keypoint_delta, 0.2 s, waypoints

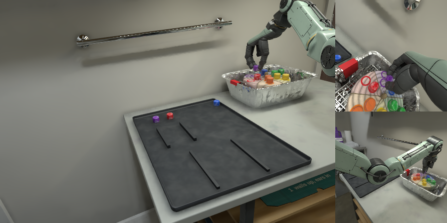R 370 247 947, 0 100 0, -47 0 88, 18, tips 19 38 149, 31 75 150, 8 75 149, -13 52 68. Camera 386, -4 41 91, 99 10 0

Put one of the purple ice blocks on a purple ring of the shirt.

R500518499492499513506499487t500505498i500497499m500497499r500500500
